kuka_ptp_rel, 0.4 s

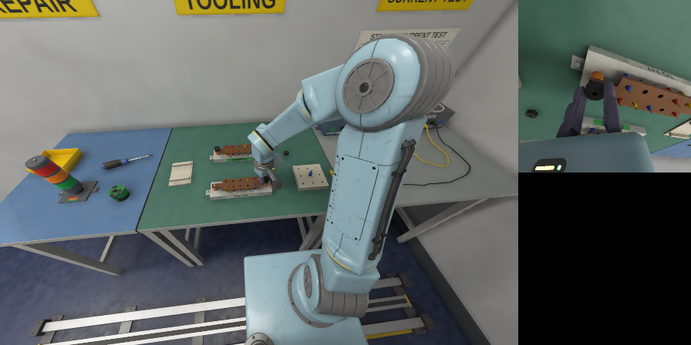R joints 10 19 35 127 -29 44 -7, 413 122 62, 0 0 -100, -54 84 0, 25. Torso joints 352. Base. Camera 17 177 585, 64 -6 -77, -10 -100 0

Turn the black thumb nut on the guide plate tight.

PTP_REL {A1 -10.00, A2 -0.47, A3 -12.26, A4 -1.86, A5 6.16, A6 -0.14, A7 40.85}
GRIP(20.5)
